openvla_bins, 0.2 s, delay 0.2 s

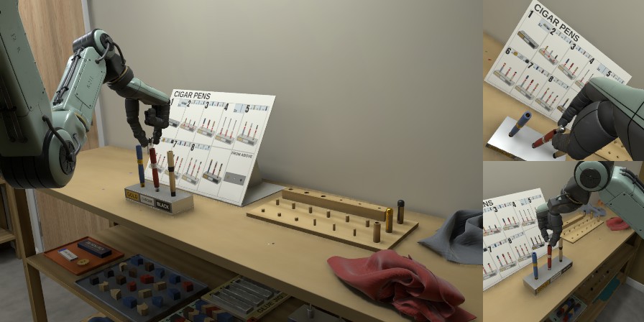R -230 -56 1167, 6 96 28, 74 -23 63, 4, tips 19 40 148, 21 71 150, 8 54 76, -13 51 68. Camera 414, -4 -97 -26

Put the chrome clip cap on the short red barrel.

129 131 130 128 128 128 1 128 128 128 128 128 128 128 128 128 128 128 128
